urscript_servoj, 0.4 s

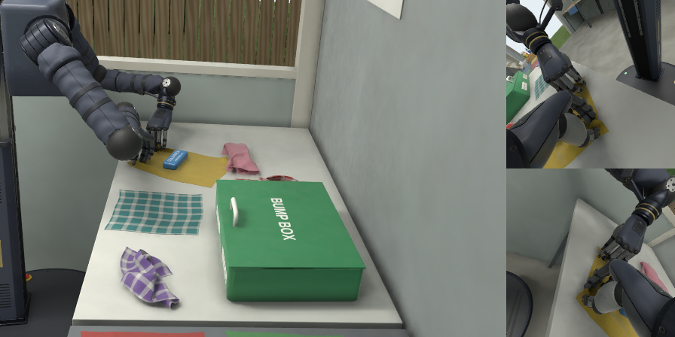R joints 42 34 -91 122 21 -57 36, 316 15 15, 0 0 -100, 50 87 0, 14, tips 15 34 125, 21 57 126, 4 68 125, -13 58 122, -28 59 109. L joints 23 33 -39 98 76 -90 -80, 389 132 15, 0 0 -100, 48 88 0, 16, tips 15 -31 125, 21 -65 125, 4 -59 125, -13 -56 122, -28 -61 109. Torso joints 748. Base. Camera 187 -1924 832, 25 89 -39, 97 -23 8
servoj([0.7309, 0.5877, -1.5835, 2.1250, 0.3684, -0.9887, 0.6241]) # right
rq_move(218) # right
set_thumb([0.015, 0.034, 0.125]) # right
set_index([0.021, 0.057, 0.126]) # right
set_middle([0.004, 0.068, 0.125]) # right
set_ring([-0.013, 0.058, 0.122]) # right
set_little([-0.028, 0.059, 0.109]) # right
servoj([0.4083, 0.5715, -0.6796, 1.7079, 1.3306, -1.5649, -1.3977]) # left
rq_move(212) # left
set_thumb([0.015, -0.031, 0.125]) # left
set_index([0.021, -0.065, 0.125]) # left
set_middle([0.004, -0.059, 0.125]) # left
set_ring([-0.013, -0.056, 0.122]) # left
set_little([-0.028, -0.061, 0.109]) # left
set_torso([0.748])
set_base([0.000, 0.000, 0.0000])

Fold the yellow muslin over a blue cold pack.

servoj([0.7327, 0.5785, -1.5828, 2.1127, 0.3734, -0.9884, 0.6222]) # right
rq_move(255) # right
set_thumb([0.015, 0.043, 0.124]) # right
set_index([0.021, 0.047, 0.124]) # right
set_ring([-0.013, 0.050, 0.122]) # right
set_little([-0.028, 0.051, 0.109]) # right
servoj([0.4079, 0.5652, -0.6855, 1.7072, 1.3219, -1.5617, -1.3939]) # left
rq_move(249) # left
set_thumb([0.015, -0.038, 0.125]) # left
set_index([0.021, -0.057, 0.126]) # left
set_middle([0.004, -0.052, 0.125]) # left
set_ring([-0.013, -0.047, 0.121]) # left
set_little([-0.028, -0.052, 0.109]) # left
set_base([0.000, 0.000, 0.0005])
